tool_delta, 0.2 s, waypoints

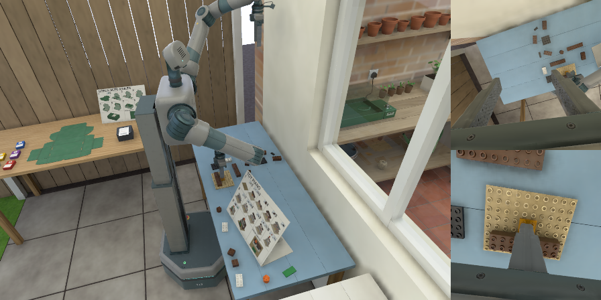R -110 1323 1457, 0 100 0, 24 0 -97, 0. L 159 553 1794, 0 100 0, 8 0 -100, 88. Base. Camera 1358, -4 60 80, 100 7 0

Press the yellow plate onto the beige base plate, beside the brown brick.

R488538468500500496540 L492521557500500497462 B500500500
